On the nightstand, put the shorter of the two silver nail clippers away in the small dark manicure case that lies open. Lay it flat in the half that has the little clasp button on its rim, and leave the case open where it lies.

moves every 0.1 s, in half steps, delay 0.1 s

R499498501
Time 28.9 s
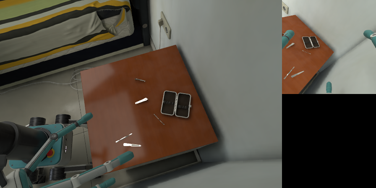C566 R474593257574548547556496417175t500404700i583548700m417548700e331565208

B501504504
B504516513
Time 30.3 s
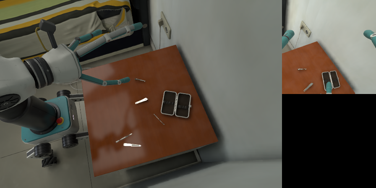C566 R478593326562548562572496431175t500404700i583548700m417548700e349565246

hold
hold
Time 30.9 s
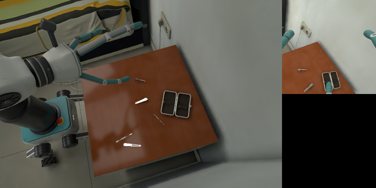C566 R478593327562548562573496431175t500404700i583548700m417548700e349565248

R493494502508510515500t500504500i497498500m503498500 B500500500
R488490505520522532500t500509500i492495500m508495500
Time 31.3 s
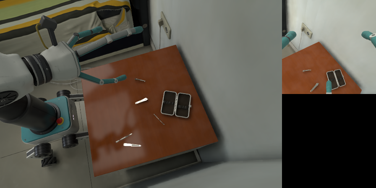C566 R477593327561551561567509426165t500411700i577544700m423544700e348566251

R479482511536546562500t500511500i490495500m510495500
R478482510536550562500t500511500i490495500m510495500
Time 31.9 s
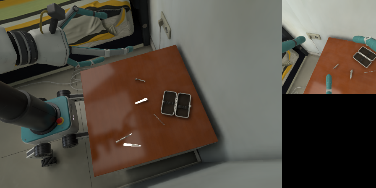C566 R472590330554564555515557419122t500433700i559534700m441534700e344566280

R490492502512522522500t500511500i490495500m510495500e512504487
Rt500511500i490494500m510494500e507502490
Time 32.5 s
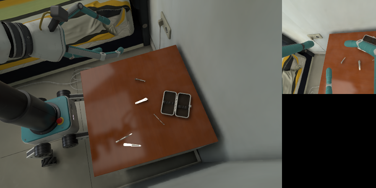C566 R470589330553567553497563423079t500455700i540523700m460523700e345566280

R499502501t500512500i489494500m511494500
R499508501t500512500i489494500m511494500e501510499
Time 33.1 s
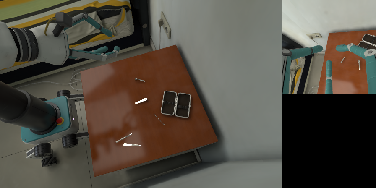C566 R470593329552567553497563423035t500476700i521512700m479512700e345569280

R497558503t500512497i489493496m511494496e500554497
R497562503t500501500i499499500m501499500e498554496
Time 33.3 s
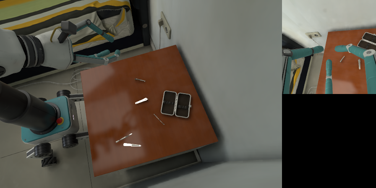C566 R470598329552567553497563423031t500479699i519511699m481511699e345573280

R497558503t500498501e500552497
R497554500e501552499
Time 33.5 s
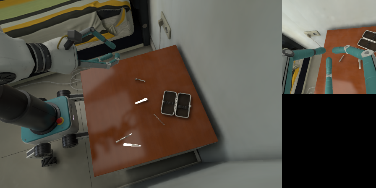C566 R470604330552567553497563423022t500482699i515508698m485509698e345578280

R497550500e501552499
R497550500e501552499
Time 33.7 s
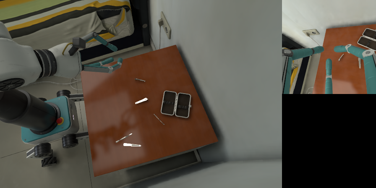C566 R470609330552567553497563423029t500479700i518510700m482510700e345583280

R497550500e501552499
R499550501e503552500
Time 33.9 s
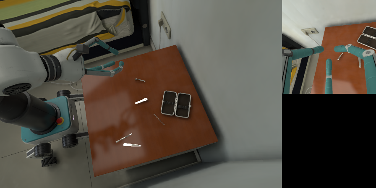C566 R470613330552567553497563423029t500479700i518510700m482510700e345587280

R499550501e501552499
R499548501e503552500
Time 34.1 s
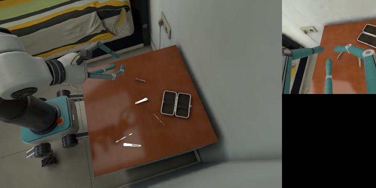C566 R470618330552567553497563423029t500479700i518510700m482510700e345592280

R496550502e501552499
R496550502e501552499
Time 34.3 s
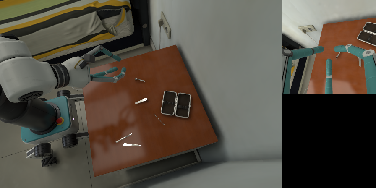C566 R470622330552567553497563423029t500479700i518510700m482510700e345596280

R496552502e501552499
R497552500e501552499
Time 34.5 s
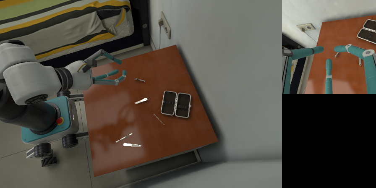C566 R470627330552567553497563423029t500479700i518510700m482510700e345601280

R499550501e503552500
R499550501500500500500e503552500
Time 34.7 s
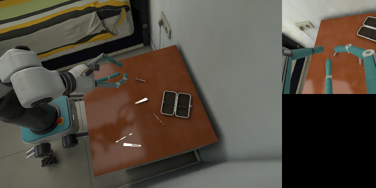C566 R470632330552567553497563423029t500479700i518510700m482510700e345606280

R499550501e503552500
R497550500e503552500
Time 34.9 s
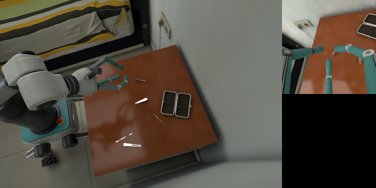C566 R470637330552567553497563423029t500479700i518510700m482510700e345610280

R497550500e501552499
R497552500e501552499
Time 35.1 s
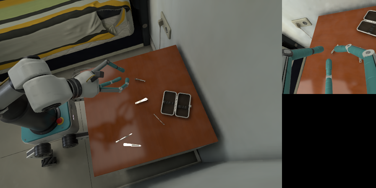C566 R470641329552567553497563423029t500479700i518510700m482510700e345615280

R499550501e503552500
R499550501e503552500
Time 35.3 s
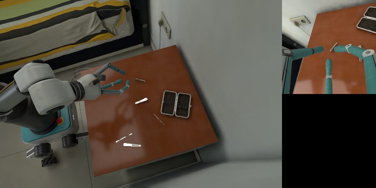C566 R470646329552567553497563423029t500479700i518510700m482510700e345619280

R499550501e503552500
R499548501e503552500
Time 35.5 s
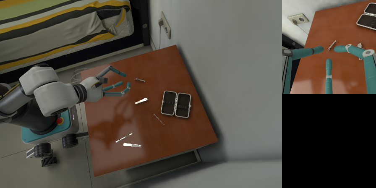C566 R470651329552567553497563423029t500479700i518510700m482510700e345624280

R499540501e503552500
R499532501e506548500
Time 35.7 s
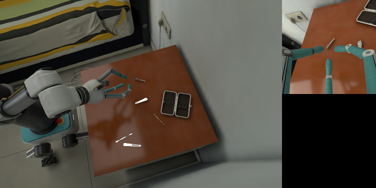C566 R470655329552567553497563423029t500479700i518510700m482510700e345628280

R499522501e506536500
hold
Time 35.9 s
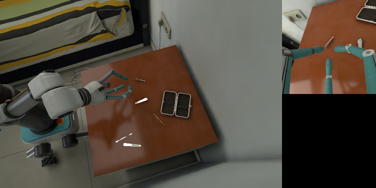C566 R470658330552567553497563423029t500479700i518510700m482510700e345633280

R499502501
hold
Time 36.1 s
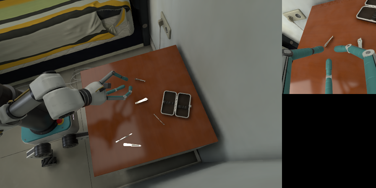C566 R470659330552567553497563423029t500479700i518510700m482510700e345635280

hold
R499500501499500501500
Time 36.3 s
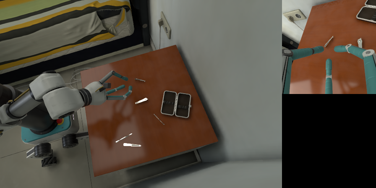C566 R470658330552567553497563423029t500479700i518510700m482510700e345635280

R508502510493500507500
R517502520485500514500
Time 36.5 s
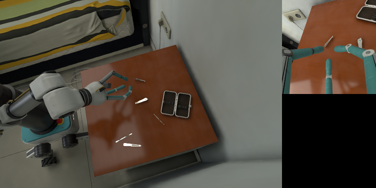C566 R470659330552567552496563422029t500479700i518510700m482510700e346635280

R526504528478500521500
R529504534474500525500
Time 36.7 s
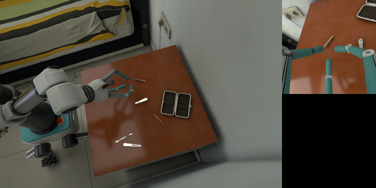C566 R472660331549572549494559420029t500479700i518510700m482510700e349636282

R529506534472500528500
R529506534470500530500
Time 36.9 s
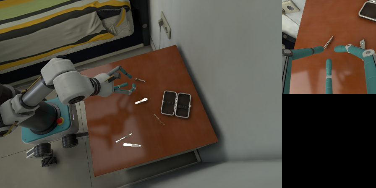C566 R474661334543579543489552415029t500479700i518510700m482510700e358636287

R527506533469500529500
R526508528469500529500
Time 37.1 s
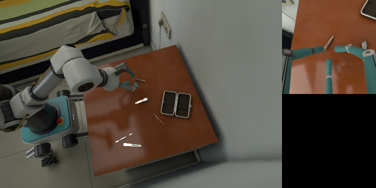C566 R477662336535586536485543411029t500479700i518510700m482510700e367635291

R523510526468500530500e605474541
R521510524469500531500e603470539
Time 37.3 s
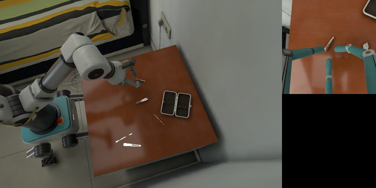C566 R478663338527592527482533407029t500479700i518510700m482510700e376634296

R519510520470500530500
R515510519473500527500
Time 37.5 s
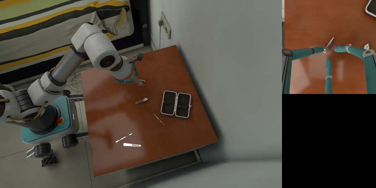C566 R480665340518597518479522405029t500479700i518510700m482510700e385631299

R509510514476500524500
R506510511478500521500
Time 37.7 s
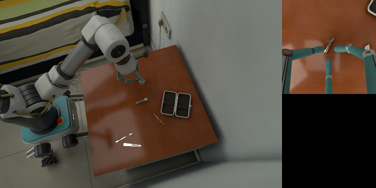C566 R481666340510599510478512403029t500479700i518510700m482510700e393628303

R506512508484500515500
R503512506488500511500
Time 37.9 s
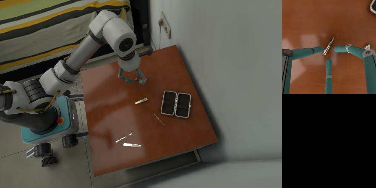C566 R481667341503600504477504403029t500479700i518510700m482510700e398625305

R500510503
R499504501
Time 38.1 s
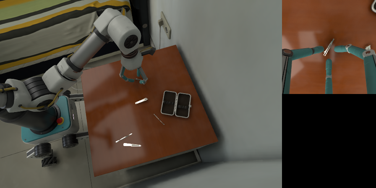C566 R481669341500600500477500403029t500479700i518510700m482510700e401623307

hold
hold
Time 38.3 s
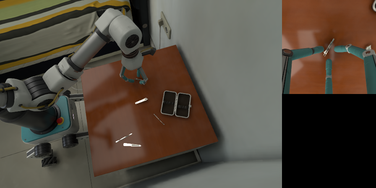C566 R481669341500600500477500403029t500479700i518510700m482510700e401623307

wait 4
R496496502
hold
hold
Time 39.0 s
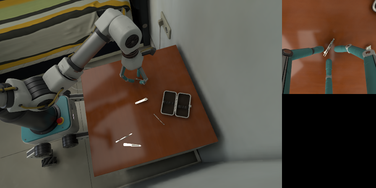C566 R481669341500600500477500403029t500479700i518510700m482510700e401623307

R499498501
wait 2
R500500500
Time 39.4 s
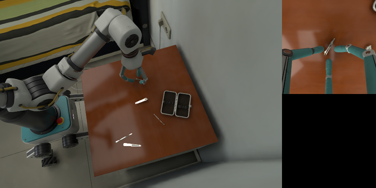C566 R481669341500600500477500403029t500479700i518510700m482510700e401623307

R500504500
R501506499
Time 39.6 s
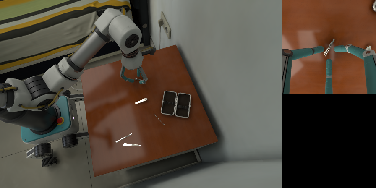C566 R481669341500600500477500403029t500479700i518510700m482510700e401623307

R501506499500498500500
R500506500
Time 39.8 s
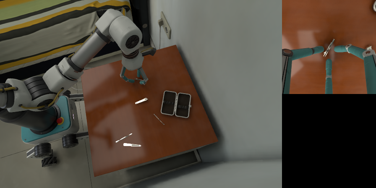C566 R482670341500600500477500403029t500479700i518510700m482510700e401623307

R499506501
R499506501
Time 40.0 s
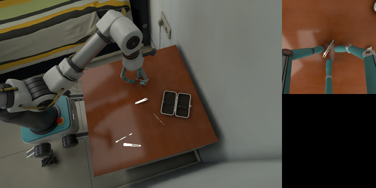C566 R482671341500600500478500402029t500479700i518510700m482510700e401623307

R497506500
R497506500
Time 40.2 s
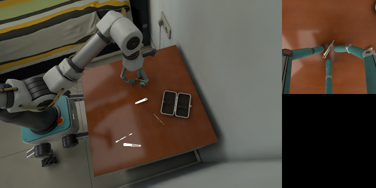C566 R482671341500600500478500402029t500479700i518510700m482510700e401623307

R497506500
R499506501
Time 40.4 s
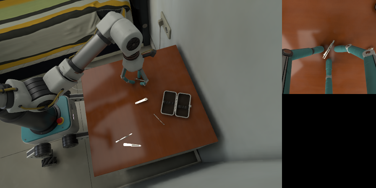C566 R482672341500600500478500402029t500479700i518510700m481510699e401623306

R499498501
hold
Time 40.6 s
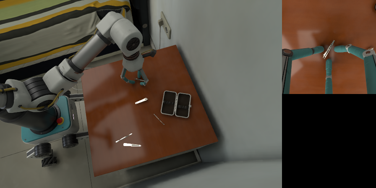C566 R482672341500600500478500402029t500479700i518510699m481511699e401623306

Rt500499500
hold
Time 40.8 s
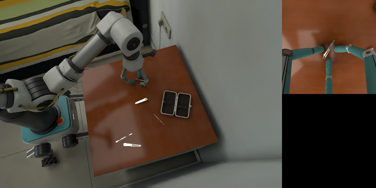C566 R482672341500600500478500402030t500478700i518511699m481511699e401623306

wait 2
Rt500501500i499500500m501500500
R497498500t500505500i496498500m504498500
hold
Rt500505500i496497500m504498500
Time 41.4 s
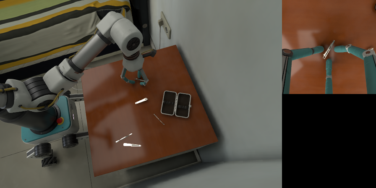C566 R482672341500600500478500402028t500480700i517510699m482510699e401623306

Rt500505500i496497500m504498500
Rt500505500i496497500m504498500
